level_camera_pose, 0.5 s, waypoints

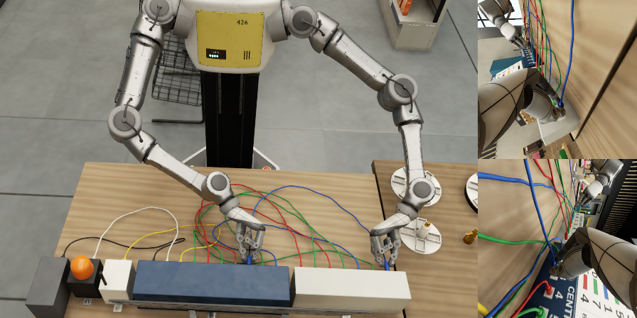R 61 1196 635, -3 56 -83, 100 0 -4, 2, tips 16 37 136, 17 62 137, 7 49 68, -11 47 60. L 464 1195 621, 4 55 -83, 99 -13 -4, 2, tips 16 -38 134, 17 -62 134, 7 -49 67, -11 -46 60. Base. Camera 1246, 2 76 65, 100 -3 0
R515799409497556417600500496002t500500500i500500500m500500500r500500500 L616799405504555417599487496002t500500500i500500500m500500500r500500500 B500500500

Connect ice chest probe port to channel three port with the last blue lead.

R515799407497556417600500496000t502517495i503483494 L616799404504555417599487496000t500489497i502510496r500501500
